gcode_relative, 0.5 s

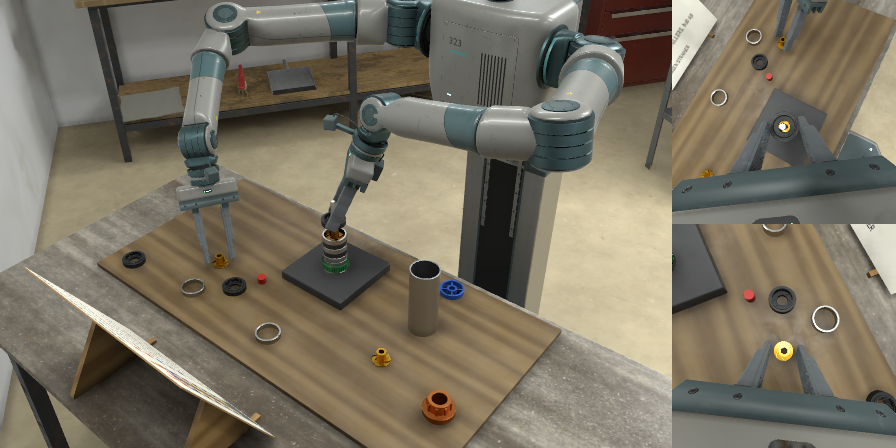R 699 -293 936, 21 33 -92, 84 -55 0, 44. L 566 -60 1069, 23 -32 -92, -82 -58 0, 51. Base. Camera 1461 748 1913, -60 -54 -58, -65 76 -4

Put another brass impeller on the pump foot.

T1 G91 G1 X0.2 Y-0.5 Z10.6 A0.0 B0.0 C0.0 S8.5
T2 G91 G1 X-1.3 Y0.1 Z-18.5 A0.0 B0.0 C0.0 S40.8
